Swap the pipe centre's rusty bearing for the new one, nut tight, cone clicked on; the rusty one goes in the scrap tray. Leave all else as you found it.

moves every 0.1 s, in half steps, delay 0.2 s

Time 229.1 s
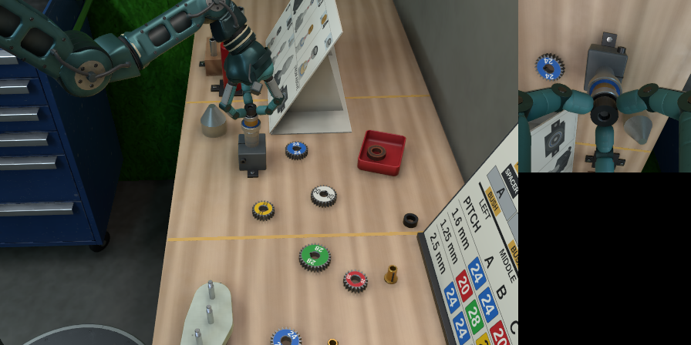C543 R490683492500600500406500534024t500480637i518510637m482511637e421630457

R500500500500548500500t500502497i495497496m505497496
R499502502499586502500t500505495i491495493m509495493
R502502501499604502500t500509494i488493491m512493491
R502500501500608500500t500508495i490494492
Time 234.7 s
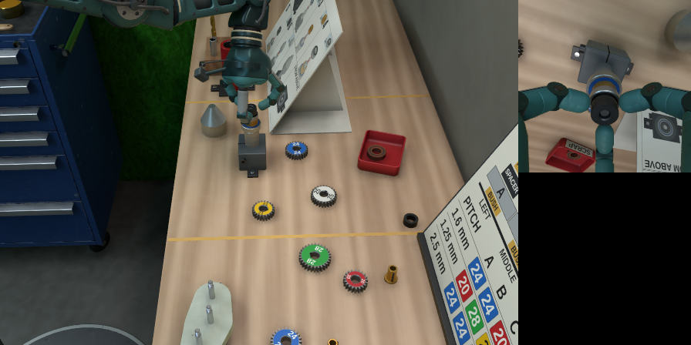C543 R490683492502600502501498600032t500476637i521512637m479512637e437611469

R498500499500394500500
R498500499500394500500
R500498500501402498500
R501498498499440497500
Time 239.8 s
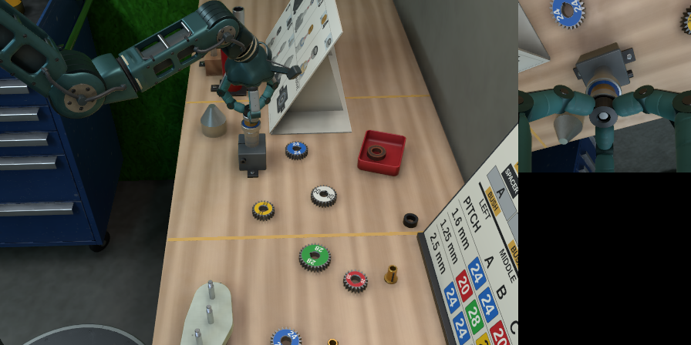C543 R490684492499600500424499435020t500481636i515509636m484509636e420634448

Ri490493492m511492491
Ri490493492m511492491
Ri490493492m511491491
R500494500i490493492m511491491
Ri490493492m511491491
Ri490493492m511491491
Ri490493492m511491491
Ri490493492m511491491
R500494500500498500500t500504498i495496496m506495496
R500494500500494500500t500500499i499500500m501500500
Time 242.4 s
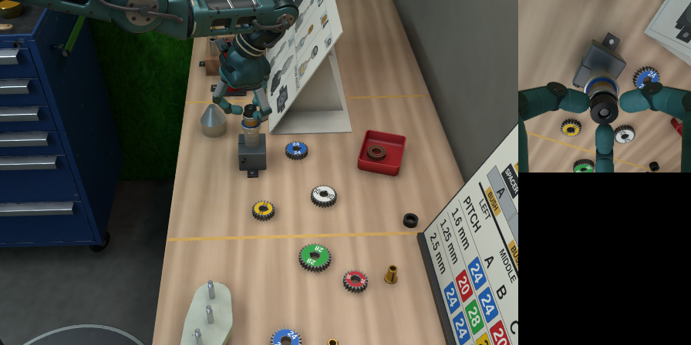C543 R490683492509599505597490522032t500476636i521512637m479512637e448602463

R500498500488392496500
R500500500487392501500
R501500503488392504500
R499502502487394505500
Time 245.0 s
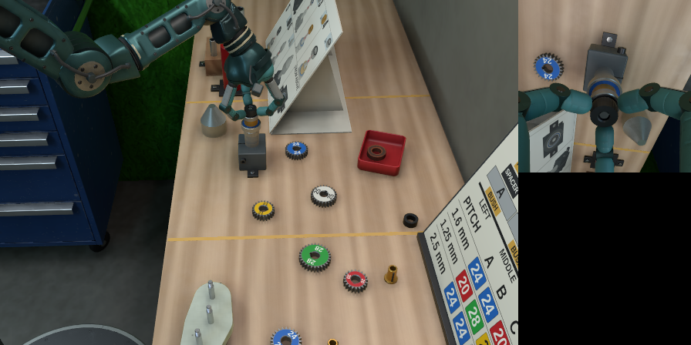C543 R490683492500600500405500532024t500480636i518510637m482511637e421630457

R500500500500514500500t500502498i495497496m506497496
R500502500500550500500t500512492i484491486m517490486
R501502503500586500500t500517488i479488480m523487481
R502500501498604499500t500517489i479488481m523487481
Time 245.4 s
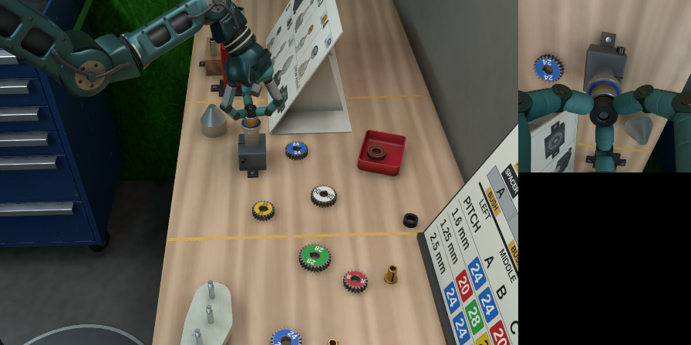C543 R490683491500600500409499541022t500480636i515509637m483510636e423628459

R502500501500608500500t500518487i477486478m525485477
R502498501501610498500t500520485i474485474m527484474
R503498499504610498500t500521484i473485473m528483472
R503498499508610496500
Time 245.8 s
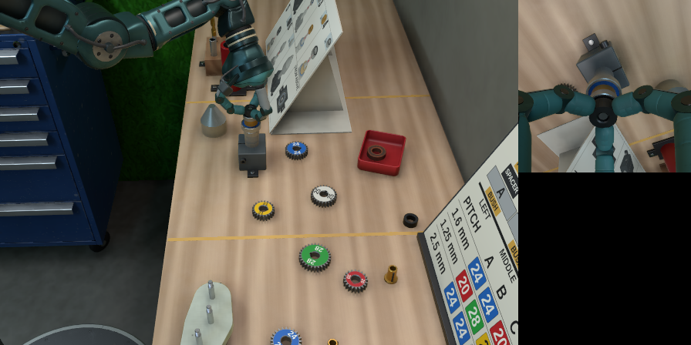C543 R490684492501600501462499593020t500481635i515508636m483510636e433616468

R503498499510610492500
R504500498512610494500
R504500498514610497500
R504500498514608500500i473485471m528483469
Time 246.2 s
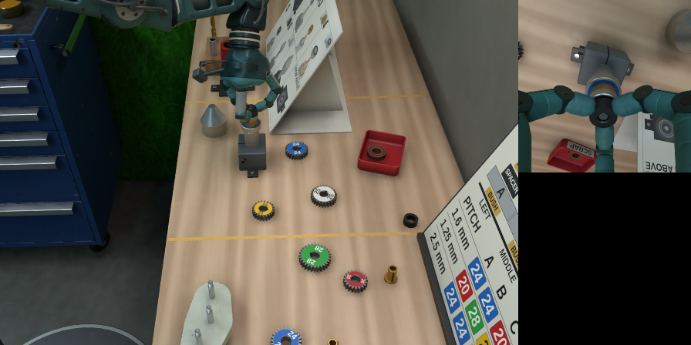C543 R490684492507600504541494591020t500481635i515508636m483510637e443602470

R502500497512608504500
R502500497509610508500
R502500497508610510500
R502500497505610513500
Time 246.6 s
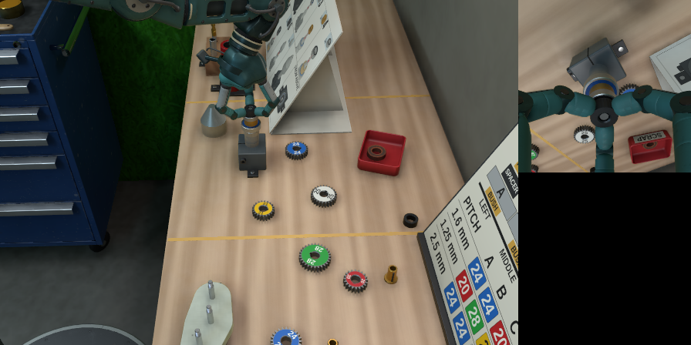C543 R490683492510599504594489533020t500481635i515508637m483510637e448600464

R502500497504610512500
R499500497500610510500
R499500497501610506500
R499500497502610504500
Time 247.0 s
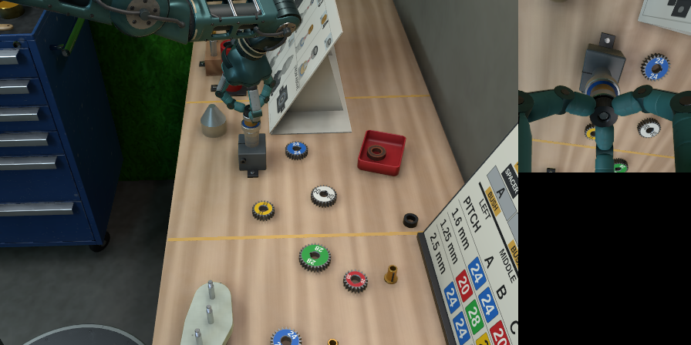C543 R490684492503600500589498454020t500482636i515509637m483510637e445610456

R498500499502610501500
R497500498503610499500
R497500498503612499500
R497500501503614499500
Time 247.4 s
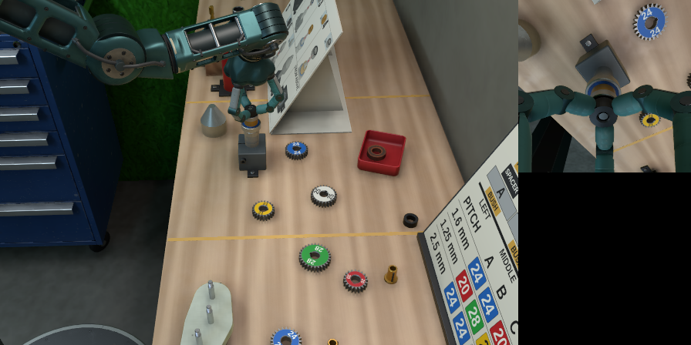C543 R491684492500600498529498404020t500481636i515508636m483510637e433625449

R497500501501606498500m527483471
R498500506502568497500t500523481i475485473m527483471
R498500510502528497500t500525479i477487475m527483471
Ri479487477m527483471
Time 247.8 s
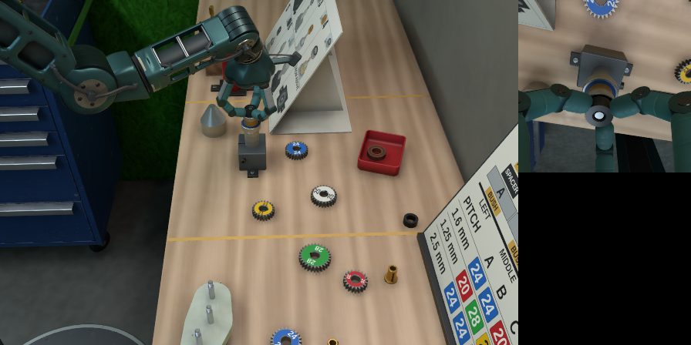C543 R490684490499600500457499410020t500477638i511506635m484509636e424632447

R500500514i479487478m526483472
Rt500522484i482489483m523484478
Rt500519491i489493494m521486486
Rt500495511i508504514m498499511
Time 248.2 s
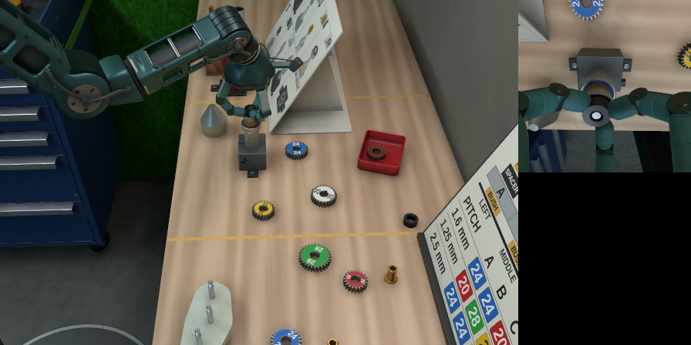C543 R490684490499600500453499412019t500476638i511506634m484509636e423633447

Rt500462517i542524522m464520520
Rt500444513i556532517m453527517
R502506504t500452505i548528506m454526507
Rt500473498i527516497m471516497
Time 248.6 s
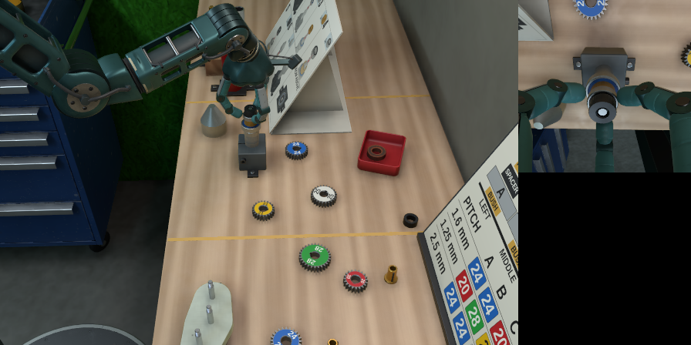C543 R490683492500600500452500412082t500446655i542524657m460523656e423633447

Rt500487498i514508496m482510496
R501498496t500493498
hold
hold
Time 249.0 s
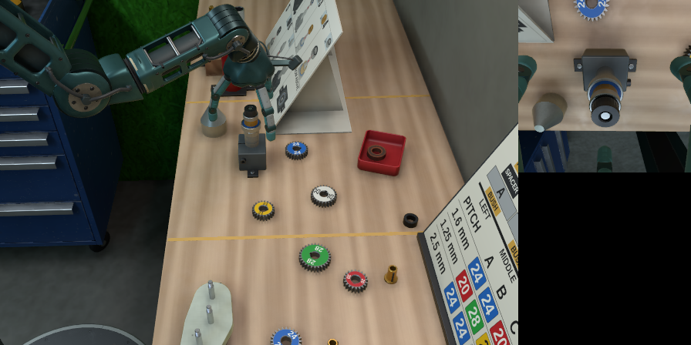C543 R490684492500600500452500413148t500417653i571541653m429541653e423633447

R501488503t500505500i498499500m502499500
R499474502t500513500i493496500m507496500
R500454500t500513500i490494499m510494499
R495442504t500510500i491495499m509495499
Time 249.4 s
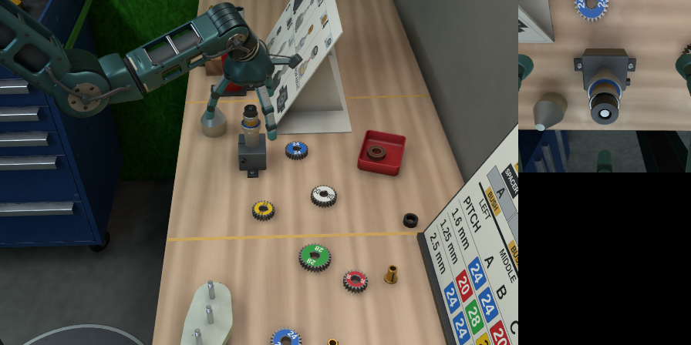C543 R490681492500600500451500413143t500421653i570540653m430541653e423633447

R480444522500498500500t500506500i491495499m509495499
R461458546499494502500t500504500i490494500m510494500
R447478566499490502500t500504500i489494500m511494500
R439494574500490500500t500505500i489494500m511494500
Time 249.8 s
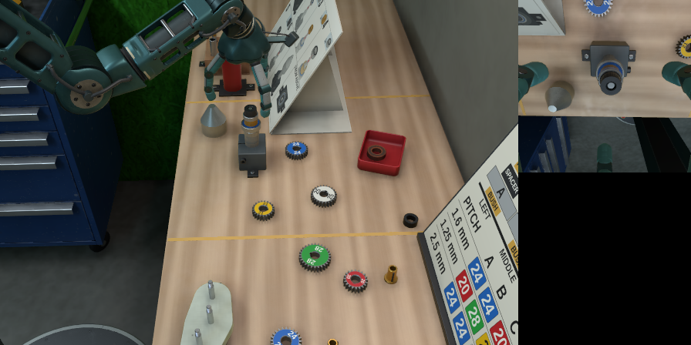C543 R486670496500600501453500412117t500433653i558533652m442534652e423632450

R435506577500490500500t500507500i489494500m511494500
R437516573500488500500t500508500i489494500m511494500
R448542561500490500500t500508500i495497500m505497500
R460566548500494500500t500508500i496497500m504497500
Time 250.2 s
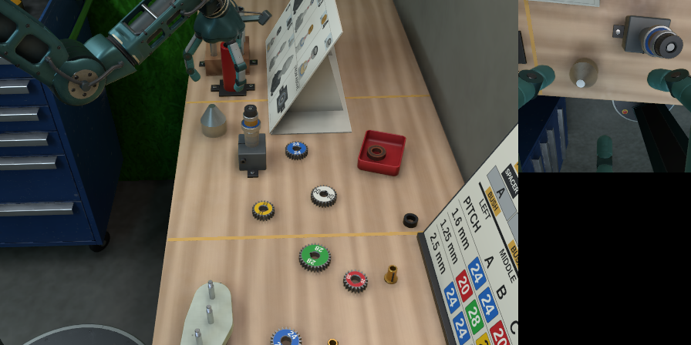C543 R473671513500600500461500408093t500440653i545526652m454526652e417633456

R476578527500496500500t500508500m503498500
R492576512t500508500i498499500
R499558502t500503499i493496499m507496499
R501534498t500515498i478487495m522487495
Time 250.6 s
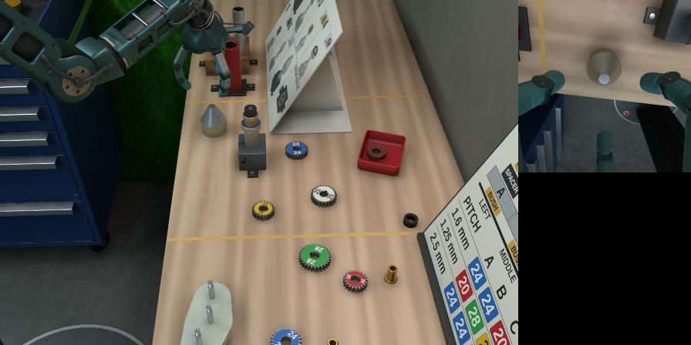C543 R467686520500600499464499407080t500450653i541524652m459524652e413634458

R501514498t500501500i499499500m502499500
Rt500501500i505503501m495503501
Rt500495501
R500500500
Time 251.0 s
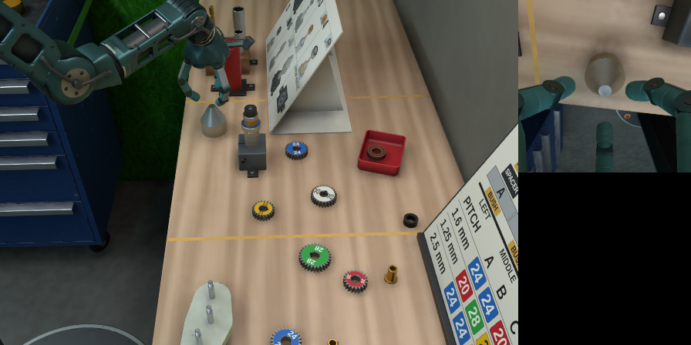C543 R467691520500600500464500407065t500455652i534519652m467519652e413634458

R500502500
R500510500
R500524500
R500542500
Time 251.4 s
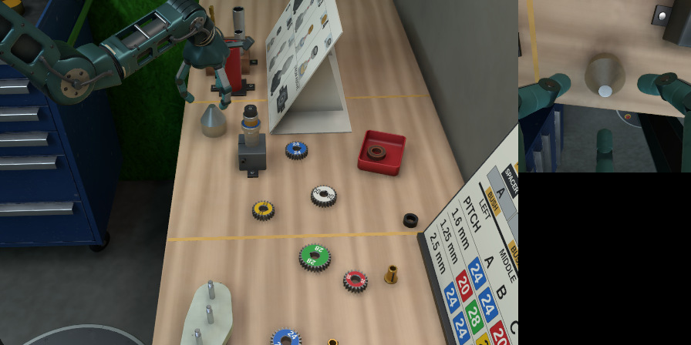C543 R467692520500600500464500407075t500453652i539523652m460523652e413634457

R500556500
R500564500
R500564500
R500550500
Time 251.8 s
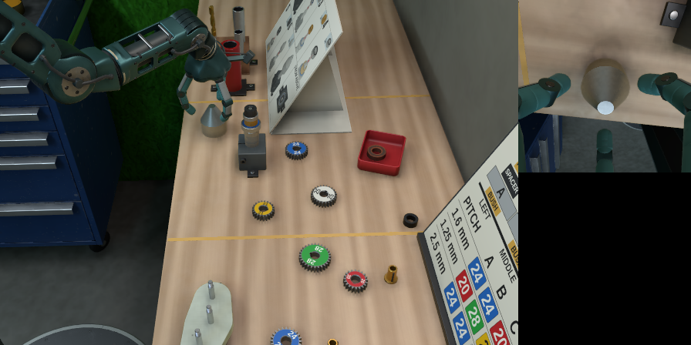C543 R467703520500600500464500407075t500453652i540523652m460523652e414633458

R500530500
R500514500
hold
hold
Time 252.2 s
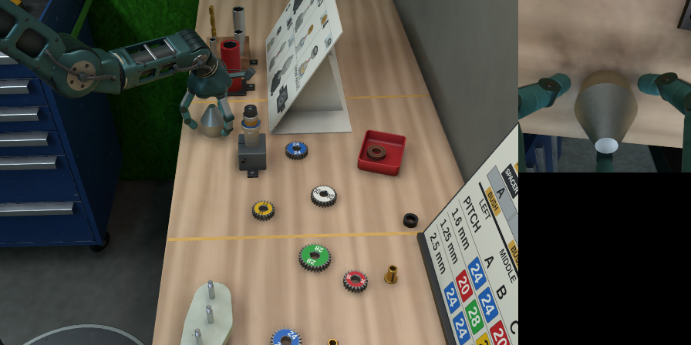C543 R467710520500600500464500407075t500453652i540523652m460523652e415632460

Rt500503500i498499500m502499500
Rt500505500i496498500m504498500
Rt500505500
Rt500505500i496498500m504498500
Rt500505500i496498500m504498500
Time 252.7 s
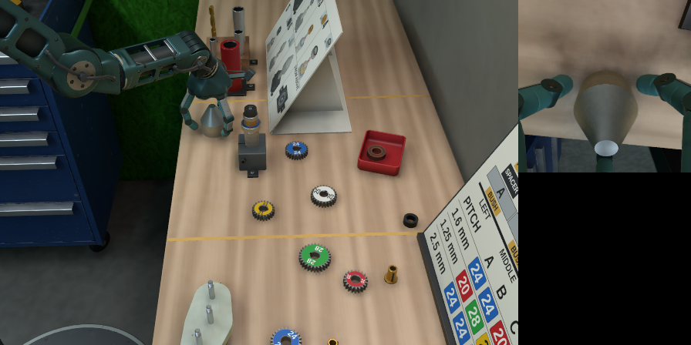C543 R467710520500600500464500407069t500457653i537521652m463521652e415632460

Rt500505500i496498500m504498500
Rt500505500i496498500m504498500
Rt500505500i496498500m504498500
Rt500505500i499500500m504498500
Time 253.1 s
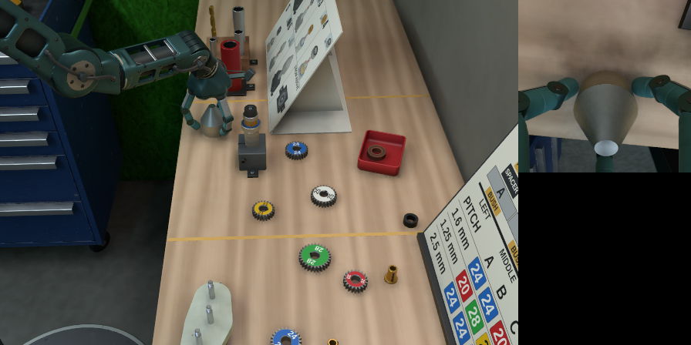C543 R467710520500600500464500407059t500463653i533519652m467519652e415632460

Rt500501500m501500500
Rt500514495i482490493m518490493
Rt500528488i465480482m534481482
Rt500538480i455474470m544475470
R500488500t500536481i457475471
R500472500t500535482
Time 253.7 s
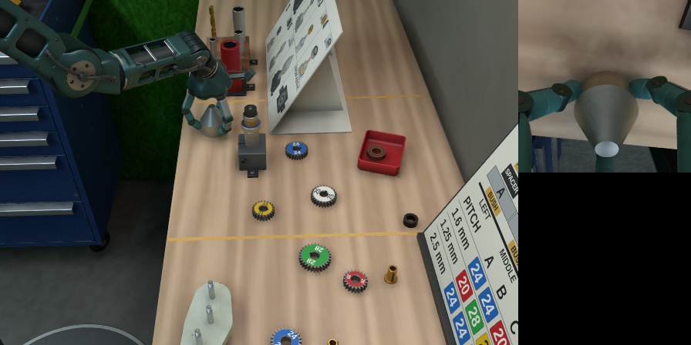C543 R467711520500600500464500407052t500467652i531518652m470517652e415632460

R502442501m543476471
R502420501
R501396498
R501386498
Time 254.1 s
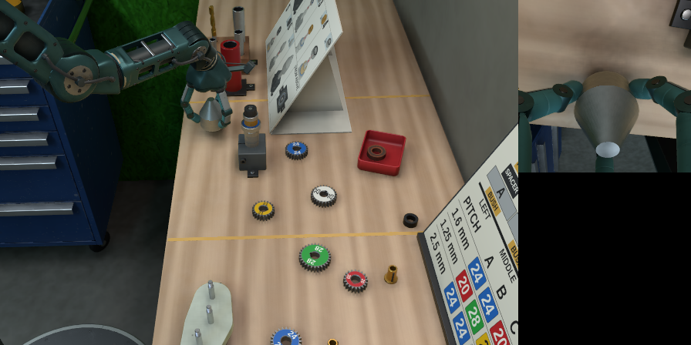C543 R467701520500600500464500407052t500468651i531518652m470517652e413634458

R506386495
R516394484
R533412462
R550436442
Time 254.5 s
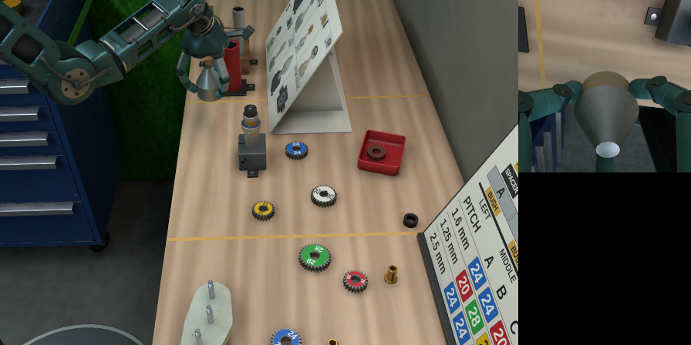C543 R469679518501600500464500407052t500468651i531518652m470517652e414634457

R562464424
R567482420
R562494424
R556496434
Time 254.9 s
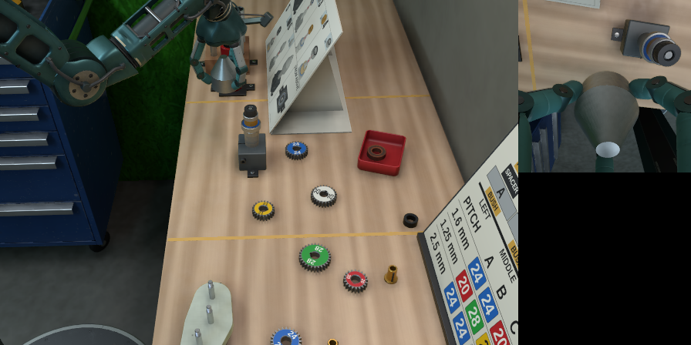C543 R481670503500600500464500407052t500468651i531518652m470517652e421632453

R539496451500500500500
R523494470
R509494487
hold
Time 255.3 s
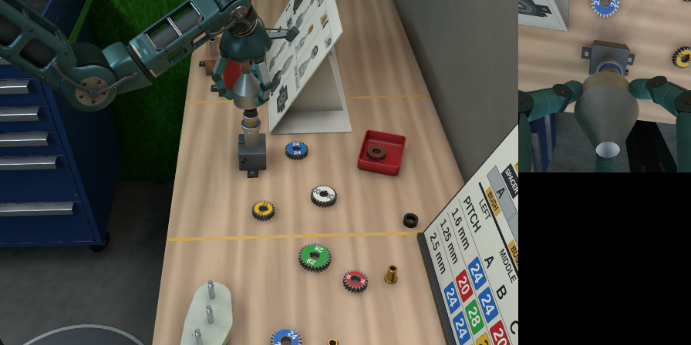C543 R490671492500600500464500407052t500468651i531518652m470517652e426631448

hold
hold
hold
R497506501t500537480i454474467m546475467
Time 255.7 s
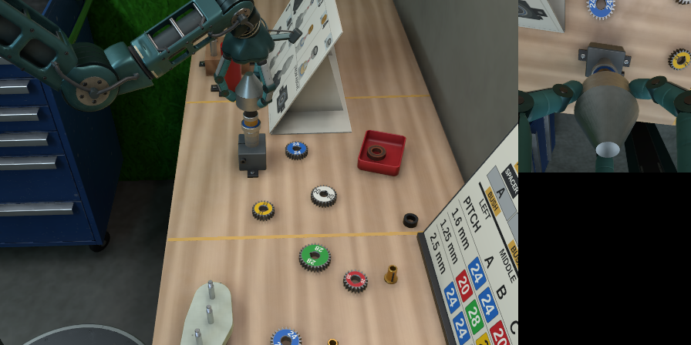C543 R490671492500600500464500407052t500468651i531518652m470517652e426630448

R496520502i453474467m546475467
R497536501t500538479i453474466m546475466
R500546500i453474466m546475466
R498544499i453474466m546475466
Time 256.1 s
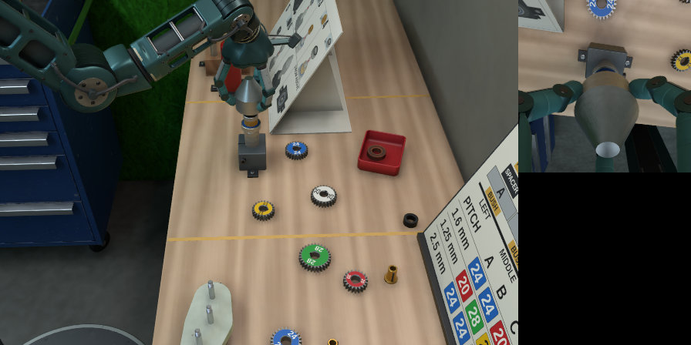C543 R490676492500600500464500407052t500468651i531518652m470517652e425631448

R498534499i453474466m547475466
R498524499i453474466m547475466
R498520499i453474466m547475466
R498518499i453474466m547475466
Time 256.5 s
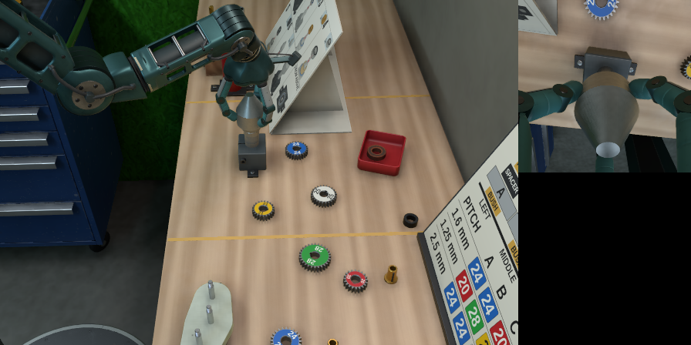C543 R490685492500600500464500407051t500468651i531518652m470517652e424632447

R498518499i453474466m547475466
R498526499t500537480i453474467m547475466
R498532499i453474467m547475467
R498532499
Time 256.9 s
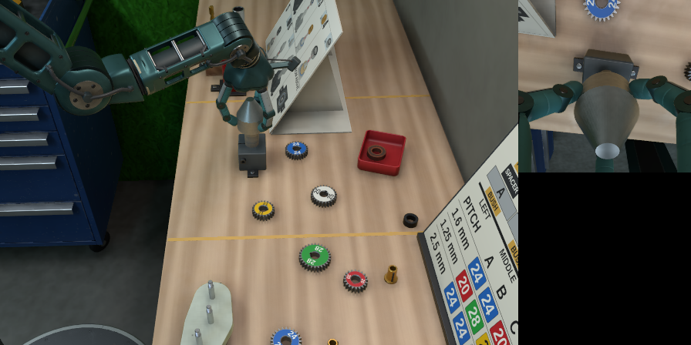C543 R490687492501600501464501407051t500468651i531518651m470517651e424632448

hold
hold
R498520499
R498510499
R498500499
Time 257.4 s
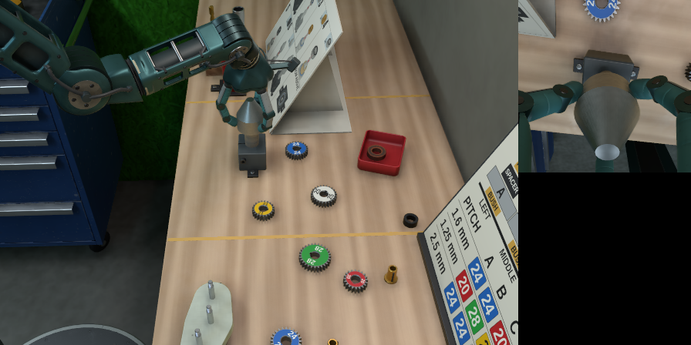C543 R490687492501600501464501407051t500468651i531518651m470517651e424632448

R498492499
R498492499
hold
R498492499
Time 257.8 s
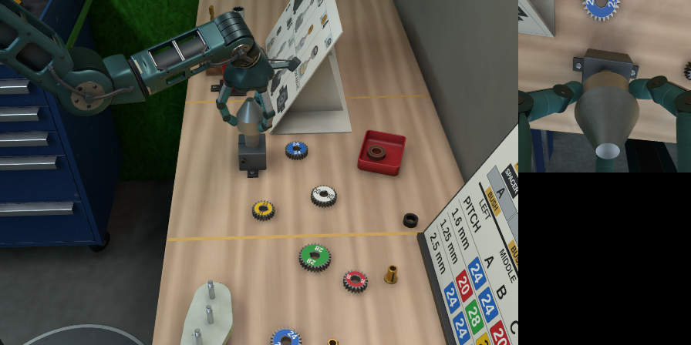C543 R490687492500600500464500407051t500468651i531518651m470517651e424632447

hold
R498496499t500530486i462478478m537479478
Rt500511497i486492496m514492496
Rt500499500i500500501m500500501
Rt500499500i501500500m499500500
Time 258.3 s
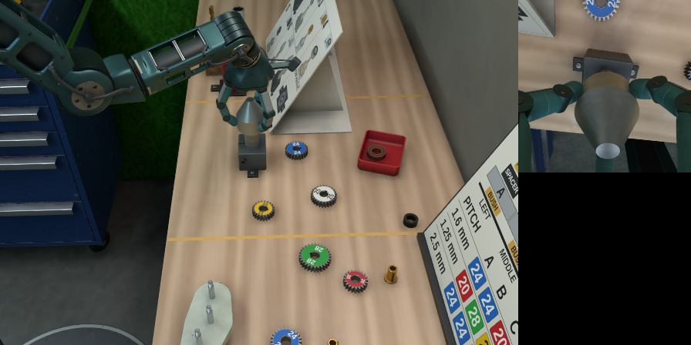C543 R490687492500600500464500407052t500468651i531518652m470517652e424632447

Rt500499499i501501499m499501499
Rt500499499i501501499m499501499
R498498499t500494500i504502500m496502500
R498490499t500486501i510506500m490506500
R498478499t500488501i508505500m491505500
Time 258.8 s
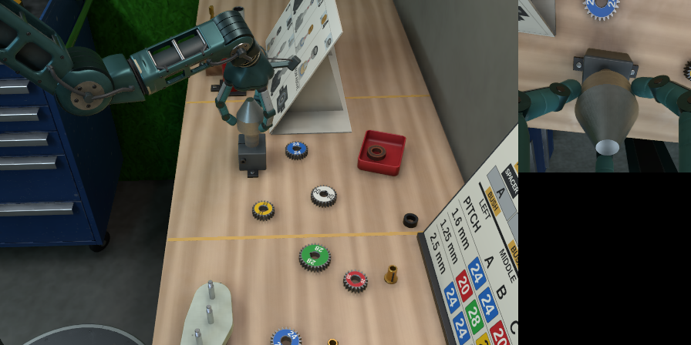C543 R490686492500600500464500407058t500465651i534520652m467519652e424632447

R500458500i505503500
R500440500m498501500
R500426500
R497422498
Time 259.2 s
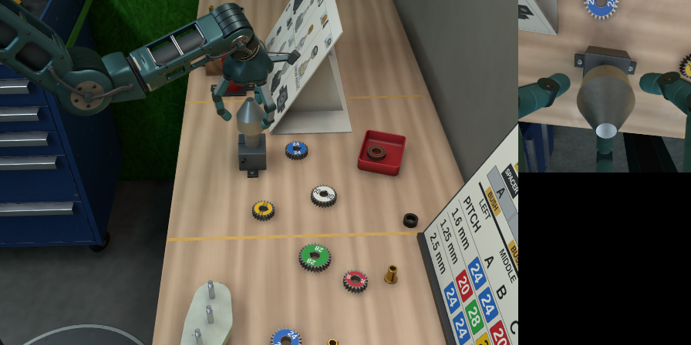C543 R490679492500600500464500407079t500452652i542524652m459524652e425632448

R479434485
R456452472
R442472465
R440486463
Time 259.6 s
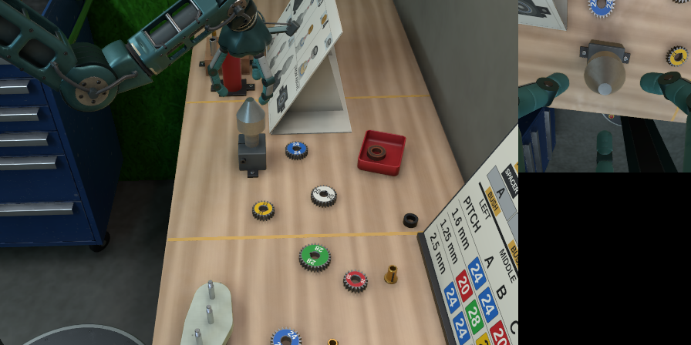C543 R487665490501600500464500407079t500452652i542524652m459524652e424632447

R454496471
R472500481
R488500492
R498500499
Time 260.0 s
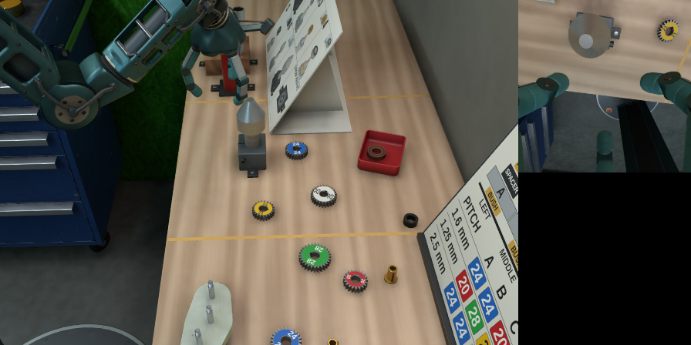C543 R476661483501600500464501407079t500452652i542524652m459524652e417637443

hold
hold
hold
hold
